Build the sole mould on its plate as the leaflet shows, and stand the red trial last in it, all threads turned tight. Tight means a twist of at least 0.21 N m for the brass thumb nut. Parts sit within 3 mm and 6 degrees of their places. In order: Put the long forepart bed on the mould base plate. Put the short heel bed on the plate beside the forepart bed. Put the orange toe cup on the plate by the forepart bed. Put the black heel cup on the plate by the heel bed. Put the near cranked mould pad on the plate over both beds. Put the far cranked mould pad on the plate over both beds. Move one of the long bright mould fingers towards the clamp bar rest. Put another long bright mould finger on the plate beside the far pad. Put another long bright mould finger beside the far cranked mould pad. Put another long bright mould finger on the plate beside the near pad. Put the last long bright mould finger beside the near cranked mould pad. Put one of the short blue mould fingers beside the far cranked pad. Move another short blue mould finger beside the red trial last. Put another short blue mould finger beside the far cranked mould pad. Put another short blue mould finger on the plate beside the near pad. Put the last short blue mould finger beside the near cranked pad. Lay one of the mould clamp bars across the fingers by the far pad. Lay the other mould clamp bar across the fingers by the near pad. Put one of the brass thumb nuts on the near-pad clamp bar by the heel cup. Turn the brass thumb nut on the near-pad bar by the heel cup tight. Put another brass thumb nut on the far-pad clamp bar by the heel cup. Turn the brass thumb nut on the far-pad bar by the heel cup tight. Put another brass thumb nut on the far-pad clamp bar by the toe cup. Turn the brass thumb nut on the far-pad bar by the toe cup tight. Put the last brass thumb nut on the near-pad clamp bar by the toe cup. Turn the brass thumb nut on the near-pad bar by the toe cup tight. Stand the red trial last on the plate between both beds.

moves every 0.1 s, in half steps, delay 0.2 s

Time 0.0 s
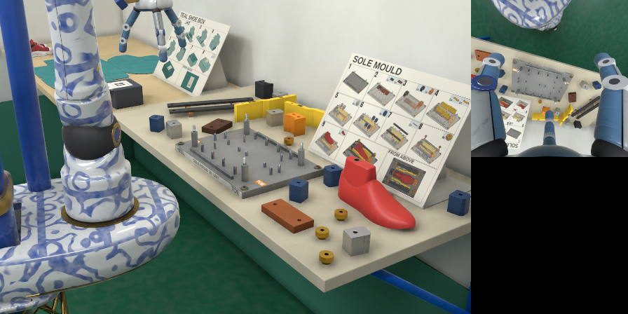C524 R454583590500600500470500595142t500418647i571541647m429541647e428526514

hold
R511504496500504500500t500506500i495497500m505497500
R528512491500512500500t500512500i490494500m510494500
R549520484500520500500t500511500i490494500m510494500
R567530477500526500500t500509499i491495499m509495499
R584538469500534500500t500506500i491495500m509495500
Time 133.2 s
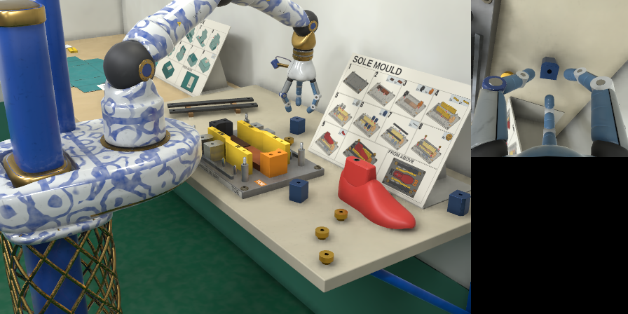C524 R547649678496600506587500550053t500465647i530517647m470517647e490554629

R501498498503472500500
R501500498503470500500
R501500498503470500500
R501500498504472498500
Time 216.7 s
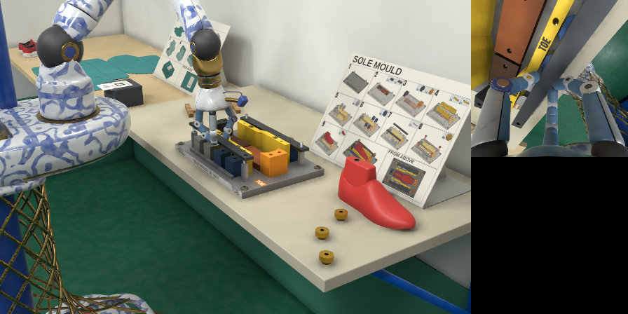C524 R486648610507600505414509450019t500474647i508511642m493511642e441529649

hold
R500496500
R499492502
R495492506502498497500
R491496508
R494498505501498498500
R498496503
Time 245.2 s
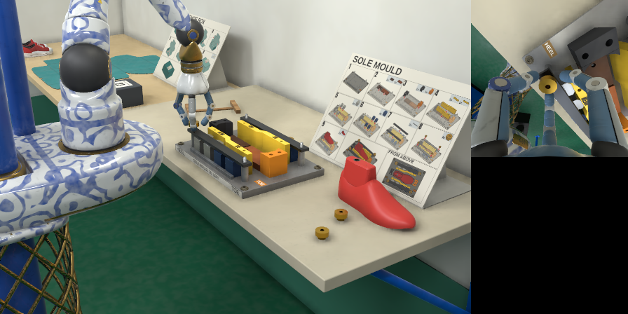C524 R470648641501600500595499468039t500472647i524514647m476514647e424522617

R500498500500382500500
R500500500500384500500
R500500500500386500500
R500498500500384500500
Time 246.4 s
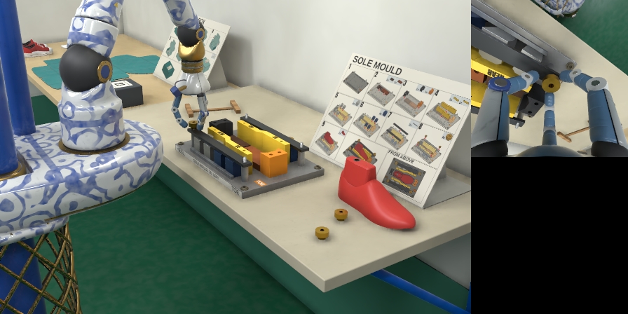C524 R470648641500600500428500570039t500472647i524514647m476514647e444518604

R500500500500386500500
R500500500500384500500t500503500i497499500m502499500
R501500498500384500500t500508500i492496500m507496500e521502486
R500500497500392500500t500512500i489494500m510494500
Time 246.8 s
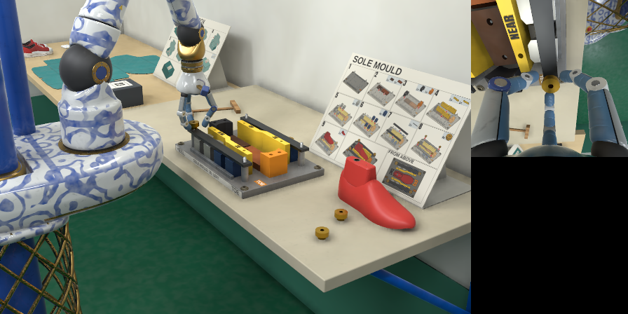C524 R470648641500600500401500488039t500472647i524514647m476514647e450518600

R498500499500434500500t500509500i493496500
R501498498500478500500t500500499i497498498m504498498
Rt500504496i492494494m510495494
Rt500507495i489492492m514493491
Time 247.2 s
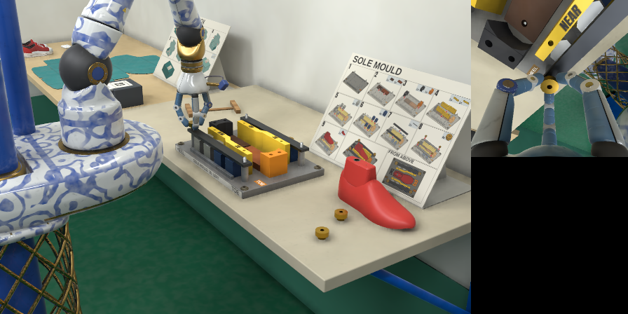C524 R470648641500600499427500431025t500481647i517511648m480510648e453518598

R502500501500510500500
R502498501500550500500t500508496i488493493m515493492
R502498501500594500500
R502498501500614500500m514491492
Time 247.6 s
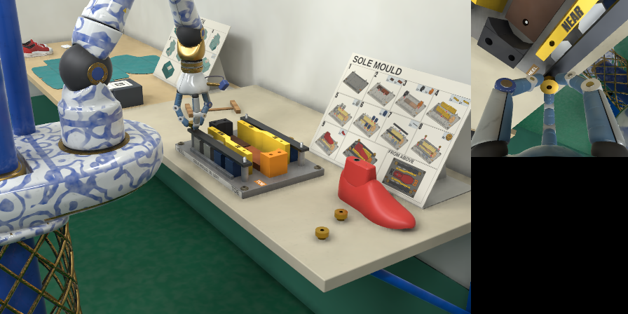C524 R470648641500600499422499437024t500481645i517509646m481511646e452518599

R502496501500618500500i487493493
R502498501501620498500i486493493
R502498501501618498500m512490493
R502496501500618500500e467498520
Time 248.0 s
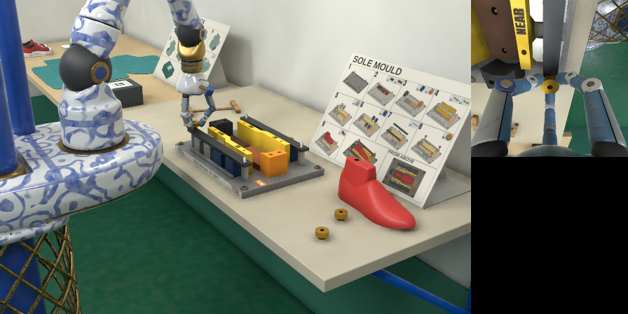C524 R470648641499600499401499516024t500482645i518510646m482512646e447518602

R503496502500620500500
R503498502500620500500
R504498501501620498500
R504496501501618498500
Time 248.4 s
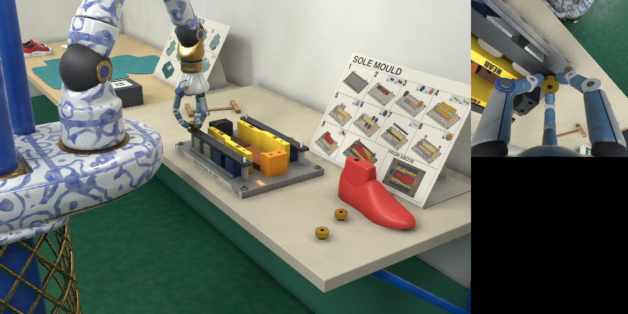C524 R470648641499600500452500588024t500481645i518509646m482511646e441518607

R504496501500620500500i485495493m510490494
R504498501500618500500e466506522
R504498501501618498500
R503498500501620498500
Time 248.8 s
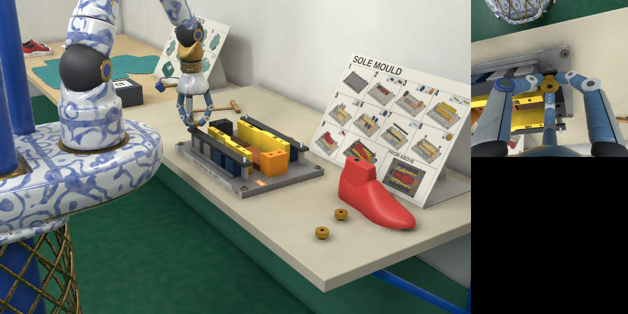C524 R470648641499600500538501593024t500481645i518509646m483510645e434519611

R503498500501620498500
R503498500500618500500
R503498500500620500500e462514526
R503498500500618500500t500510496i488494494
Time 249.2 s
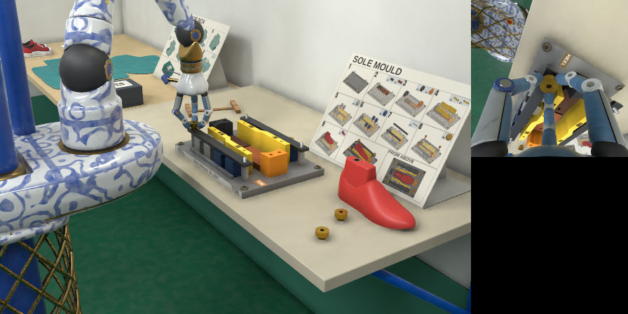C524 R470648641500600500596500528023t500480645i516510645m482509645e428521615

R501498498501620498500
R501498498501618498500i490493494
R500498500500618500500e458524528
R502498501500616500500
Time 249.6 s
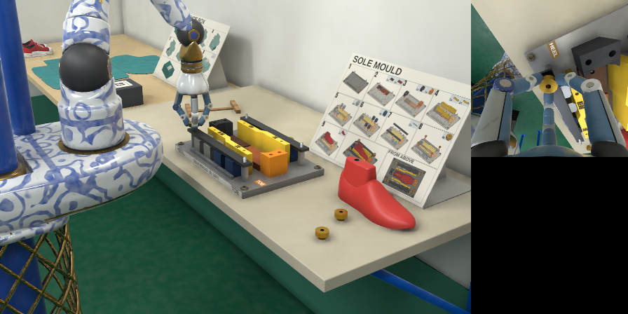C524 R470648641500600500581500442023t500479645i515510645m482509646e420524620

R502498501498616499500
R502498501500616500500
R502498501500608500500t500508497i493494496m509493495
R502498501500568500500t500502499i498497499m503497499
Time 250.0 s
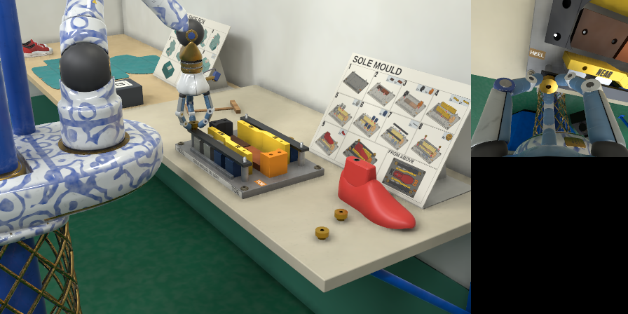C524 R470648641500600499506499400024t500480645i515510645m481509646e412530626

R502498501500524500500t500499500i501500500m499500500
R502498501t500498500m499500500e492506504
Rt500497500i501500499m499500499e493506502
Rt500497500i502501499m499500499
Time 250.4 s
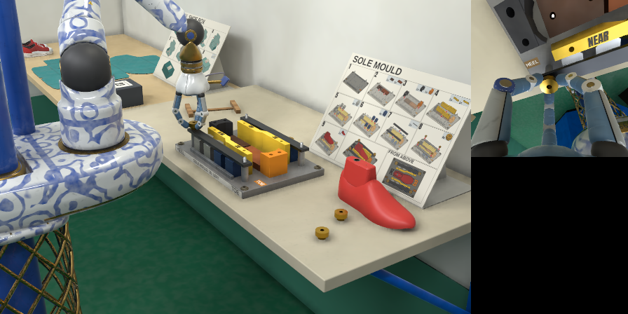C524 R470648641500600500464500407026t500479645i516511646m480511647e409533628

Rt500497500i503501499m498500499
Rm498500500
R500500500500492500500i501500501m498500500
R500500500498450499500i502501501m499500500
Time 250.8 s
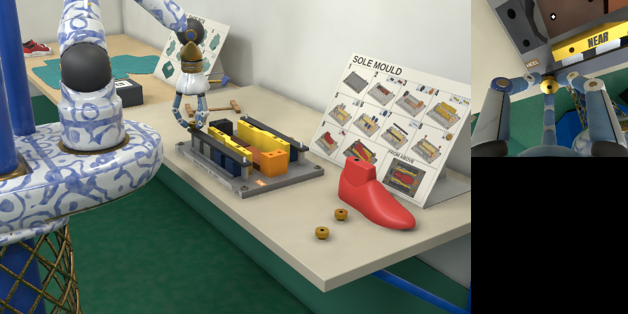C524 R470648641500600499465500406032t500476645i519512644m478512646e409533628

R498500499498406499500t500498501i503501502m499501501
R500498500500386500500i503501501m500502501
R501498498500382500500t500498501i503501501
R501498498500384500500m500501500e534474476
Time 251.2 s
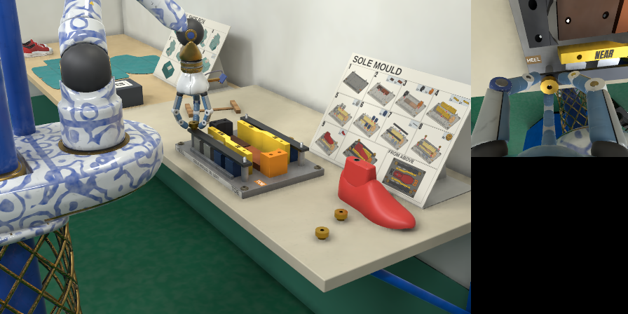C524 R470648641501600499512499401035t500475646i521513646m476512646e414528625

R500498500500384500500t500499500
R500500500500382500500
R501500498500384500500i501500500
R500498500500384500500
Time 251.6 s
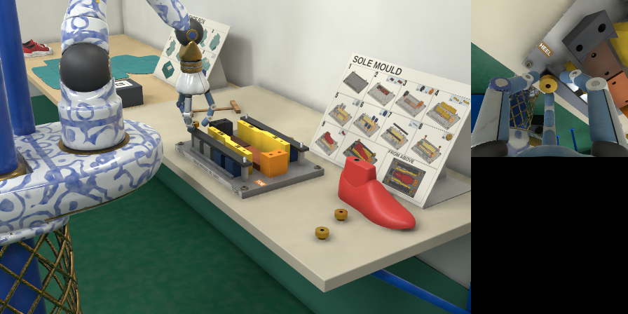C524 R470648641501600500586499448038t500473646i523514646m476513647e422523619

R500498500500382500500e532488479
R500498500499384502500
R500498500499384502500
R501500498500382500500
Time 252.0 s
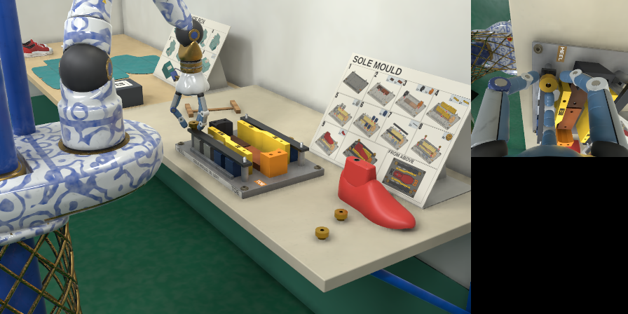C524 R470648641501600500594499534039t500473646i524514646m476513647e429520614

R501500498500384500500
R500498500500386500500
R500498500500384500500
R500500500500384500500e524498486
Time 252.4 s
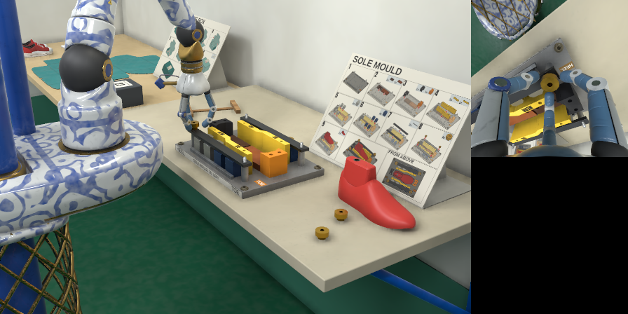C524 R470648641500600500532500595039t500473646i524514646m476513647e437518609

R500500500500384500500
R500500500498384499500
R501500498498384499500
R500498500499384502500
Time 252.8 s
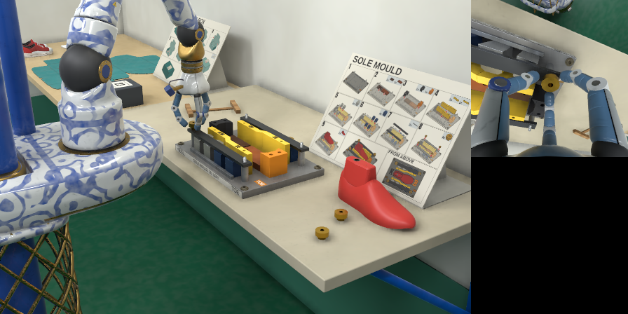C524 R470648641500600500446500584039t500473646i524514646m476513647e442518605

R500498500499386502500
R500500500500384500500
R498500499500384500500t500502500i498499500m502499500e521502486
R498500499500384500500t500508500i493496500m507496500
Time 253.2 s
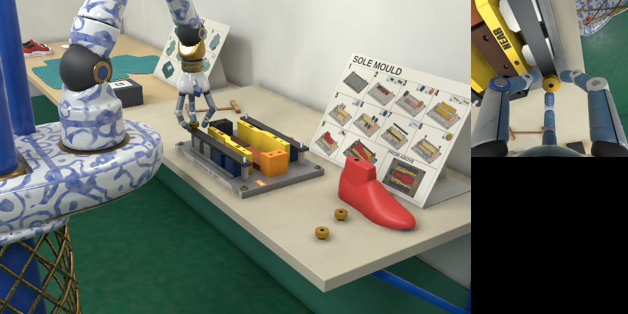C524 R470648641500600499401500510039t500473646i524514646m476513647e449518601

R500500500500392500500t500511500i490494500m510494500
R501500498500434500500t500511500i490494500m510495500
R501500498500478500500t500501499i497498498m504498498
Rt500504496i493496494m511495493
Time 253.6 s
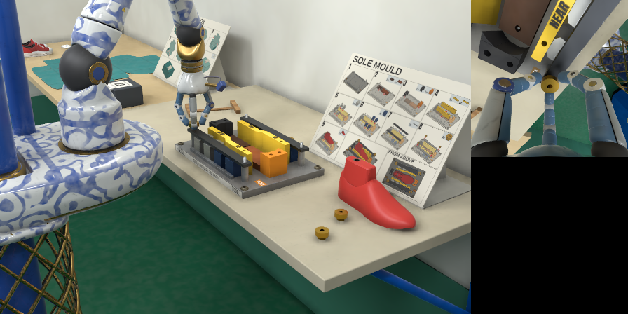C524 R470648641500600499425500434025t500481647i518510647m480510648e453518598

Rt500509494i487493491m517492489
R500498500500510500500t500506497i493496496m512495494
R500498500500550500500t500506497i492496496m513495494
R501498498500594500500t500505498i493497497m511496495
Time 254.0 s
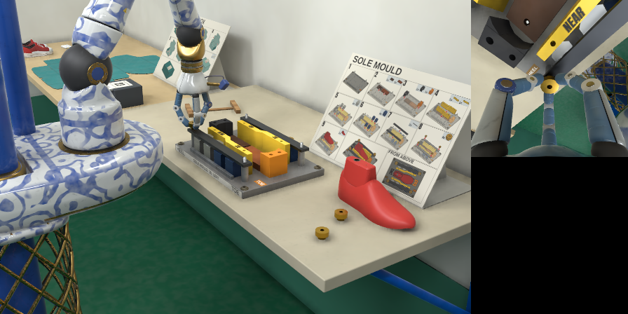C524 R470648641500600499427499432023t500481645i516509645m481509646e453518598

R500498500500614500500i491497496m511494494
R500498500500618500500t500506497i489497495m513492493e468496518
R500498500501618498500t500507497i487496494m514490493
R502498501501616498500t500508496i486496493m514490492
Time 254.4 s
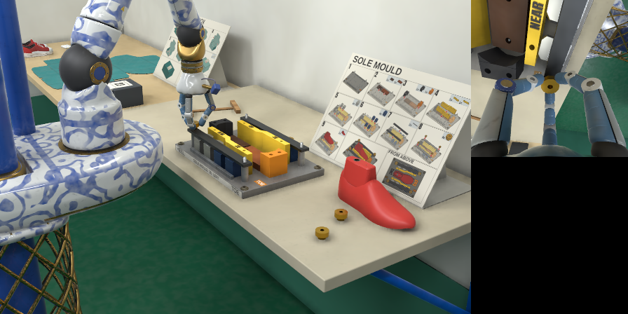C524 R470648641500600499400499495023t500482645i518508645m482511646e448518602

R502498501500616500500
R502498501500616500500i485496493
R503496502500618500500m513490492
R503496502500618500500i485497494e468502521
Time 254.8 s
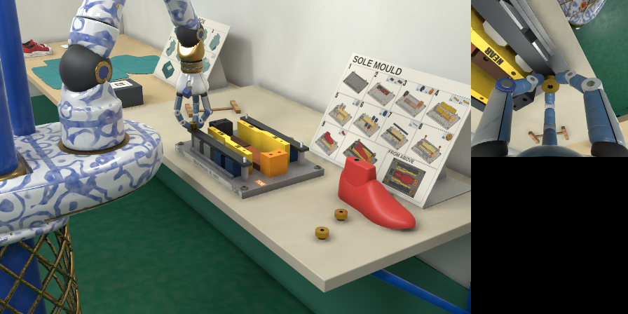C524 R470648641500600499434500575023t500482645i518508645m483511646e442518605

R503498502501618498500
R503498502501616498500
R504496501501616498500
R506498502500616500500
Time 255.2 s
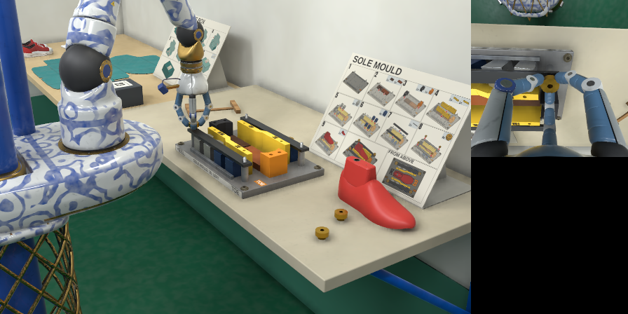C524 R470648641500600500518500598023t500481645i518508645m483510645e436518610

R504498501500618500500i484499493m512490493e467508523
R504498501501616498500
R506498499501618498500
R506498499500616500500
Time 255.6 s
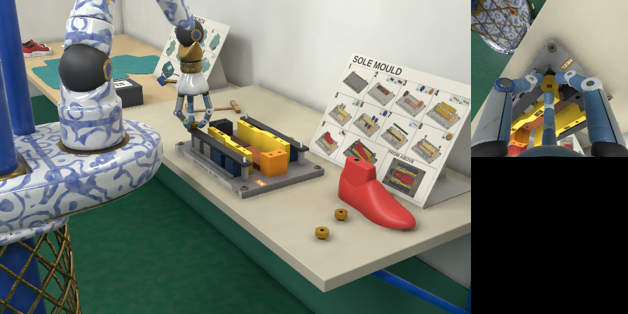C524 R470648641500600500588500548023t500481645i517508645m482509645e429520614

R504498498500618500500e460516525
R504498498500616500500i487499495m514493493
R502498497498616499500
R502498497498616499500
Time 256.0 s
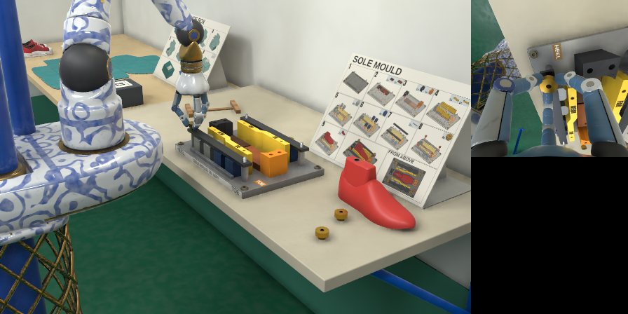C524 R470648641500600500592500461023t500480645i516509645m481508646e422524620

R501498498500616500500e459526527
R501498498500616500500
R501498498500618500500i489497495m516493492
R501498498500608500500t500507497i491497496m512494494
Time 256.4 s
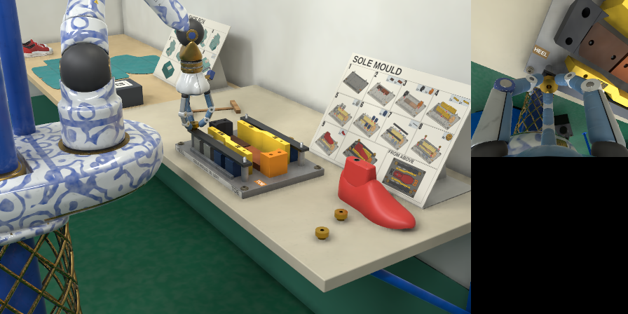C524 R470648641500600500527500404023t500481645i515510645m480508646e413529625

R500498500498566499500t500502499i497499499m504498498
R500498500t500499500i501500500m500499500
Rt500498500i501500500m499500500
Rt500497500i501501499m498500499
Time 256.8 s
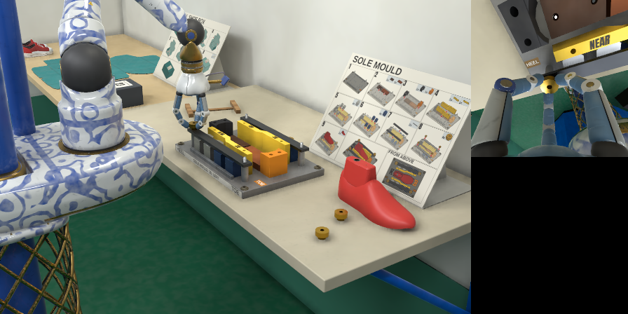C524 R470648641500600499465499406024t500481645i516510645m480510646e409533628

R500500500500500500500t500497500i501501499m498500499
Rt500497500i502502499m497501499
Ri502501500m498501500
R498500499500492500500t500498501i503502501
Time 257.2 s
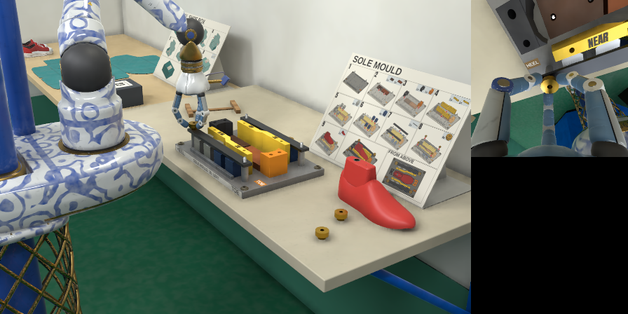C524 R470648641501600499465499406030t500477645i518511645m477510646e409533628

R498500499500452500500t500497501i503502502m500502501
R501498498500412500500i504502502e523478483
R501498498500394500500t500498501i503501501m500502501
R500498500500390500500
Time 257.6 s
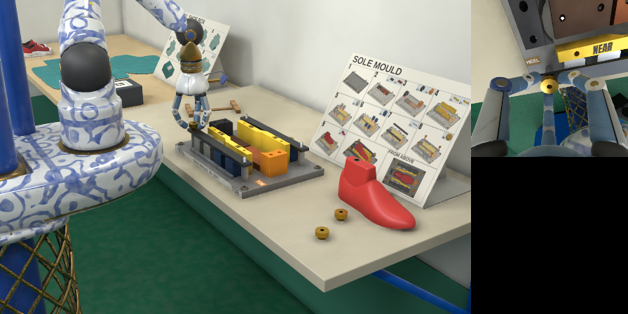C524 R470648641501600499499499400036t500474646i521513646m476512646e412530626

R500498500500388500500t500499500m500501500
R500498500500388500500t500499500
R500500500500390500500e530482480
R500500500500390500500
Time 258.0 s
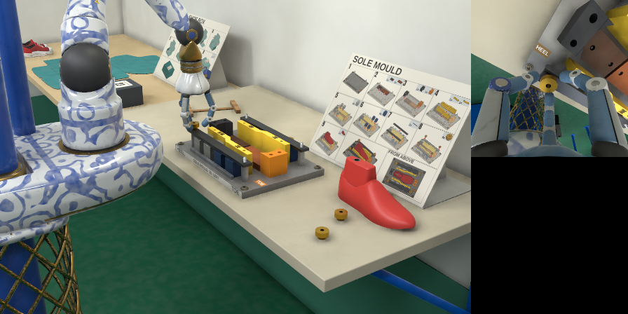C524 R470648641501600500574499433038t500473646i523514646m476514647e419524620

R500498500500390500500
R501498498500390500500
R501498498500390500500
R500500500499390502500
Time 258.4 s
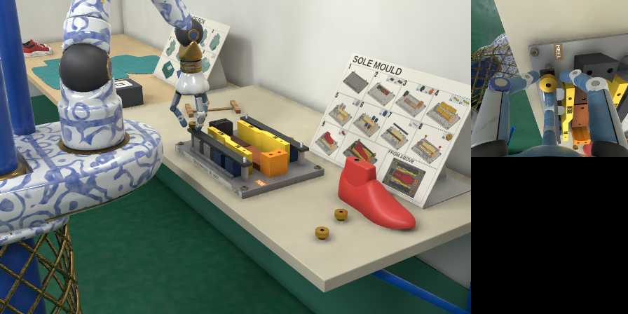C524 R470648641501600500599499512039t500473646i523514646m476514647e427521616

R500500500500390500500
R502498501500390500500e523494483
R500498500500390500500
R500500500498390499500
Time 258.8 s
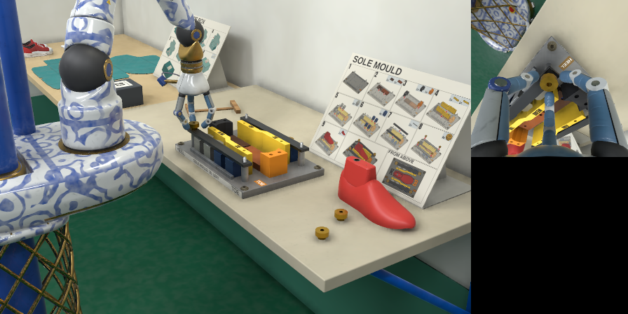C524 R470648641500600501557499582039t500473646i523514646m476514647e433519611

R501500498498390499500
R500500500499390502500
R500498500499390502500
R500498500500390500500
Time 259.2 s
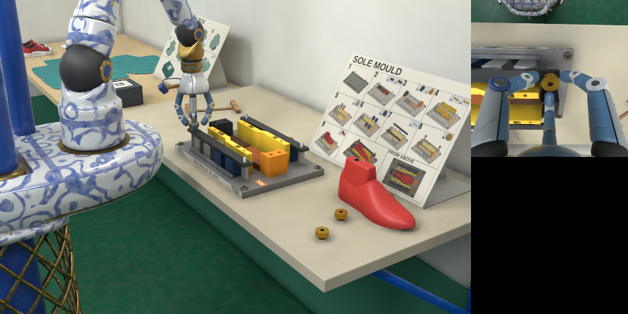C524 R470648641500600500476500597039t500473646i523514646m476514647e439518607

R498500499500390500500
R501500498500392500500e520500487
R501500498500390500500
R500500500500390500500
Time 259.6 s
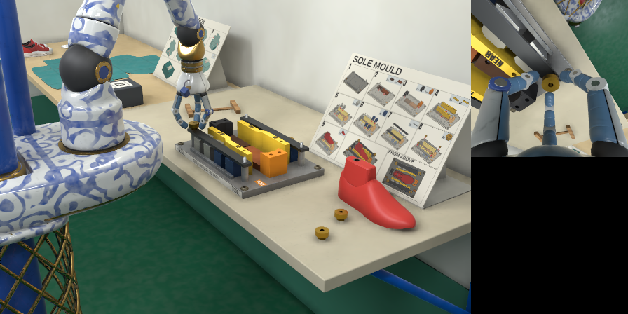C524 R470648641500600500411500546039t500473646i523514646m476514647e445518604

R500500500500390500500
R500500500500398500500
R498502499500438500500
R498504499500480500500
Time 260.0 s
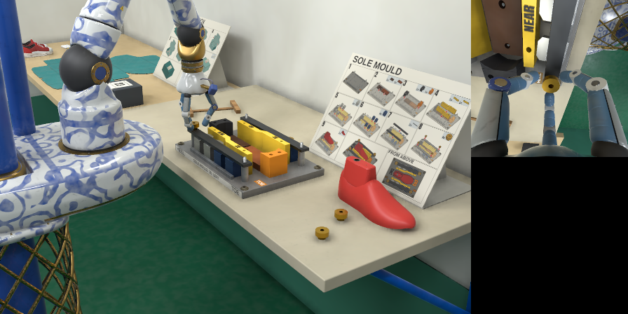C524 R470648641500600499406500466039t500473646i523514646m476514647e450518600

R500504500
hold
hold
R500500500500500500500
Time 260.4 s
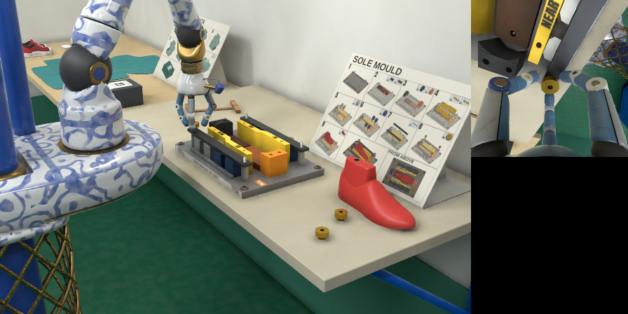C524 R470649641500600499410500457039t500473646i523514646m476514647e451518600

Rt500502500i498499500m502499500
Rt500508500i493496500m507496500
Rt500512500i490494500m510494500
Rt500509500i493496500m508496500
Rt500503498i494496497m507496497
Rt500508494i486492491m515491491
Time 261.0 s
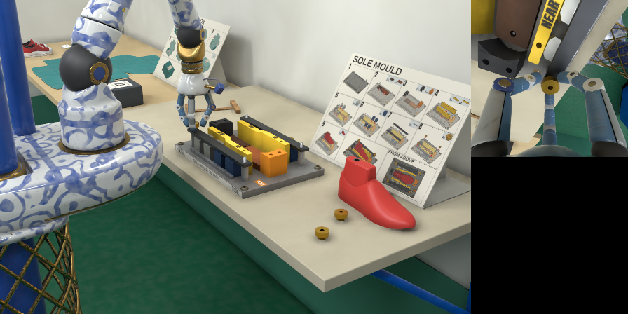C524 R470649641500600499410500457025t500481647i518510647m481511648e451518600

R501500498500508500500t500512493i482490489m519489488
R501498498500546500500i483491490m518490489
R500498500500586500500t500513494i481491489m521489488
R500498500500602500500t500514493i478490487m523487486
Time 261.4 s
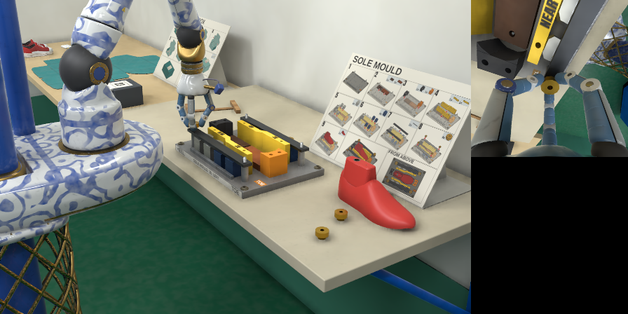C524 R470649641500600499407500464023t500482645i517509646m482510646e451518601

R502498501500606500500t500516491i476489485m524485484e470496520
R502498501500606500500
R502496501500606500500i475490485
R502496501500606500500
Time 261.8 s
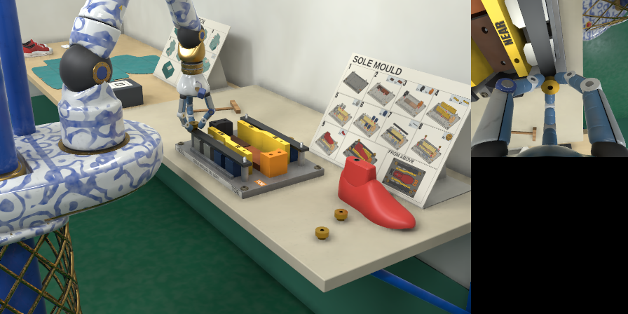C524 R470649641499600500409500540022t500483645i518508646m483511646e445518605

R502496501501606498500
R503496502501608498500
R503496502500604500500i474491484m522484484
R503496502500592500500e471504518
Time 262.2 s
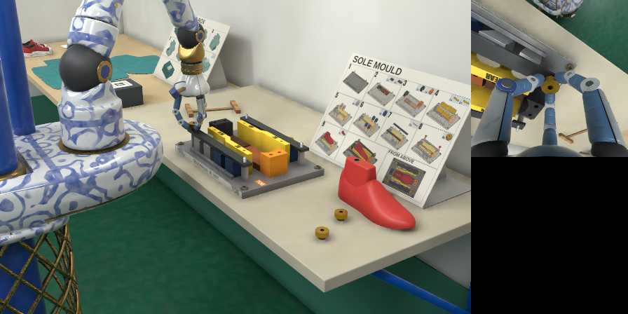C524 R470649641500600500467500594022t500482645i518507646m483511646e440518608

R505496504500584500500
R504496501501578498500i473492484m522485485
R504496501501576498500
R504496501500578500500
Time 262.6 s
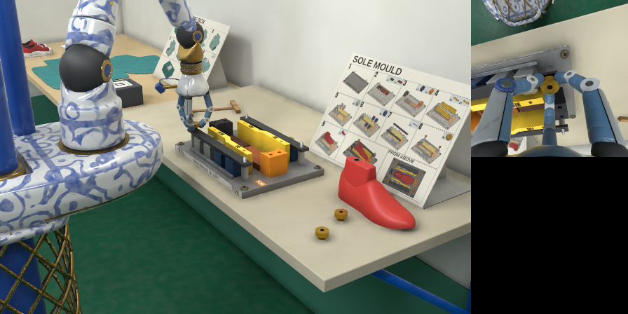C524 R470649641499600500535500594022t500481645i518507645m483510646e435519611

R504496501500578500500i473494484
R504496501501578498500
R504496501501578498500
R506496499500578500500i473495485m521484485e473508519
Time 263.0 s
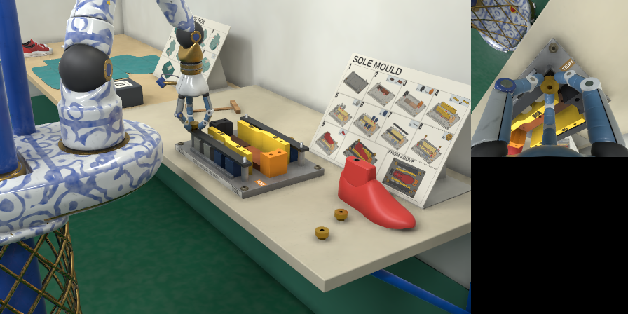C524 R470649641500600500581500558022t500481645i517507645m483510646e430520614

R506496499500578500500
R504496501501576498500
R506496499501572498500i471499485m519480485
R506496499500546500500i470502485m518478485
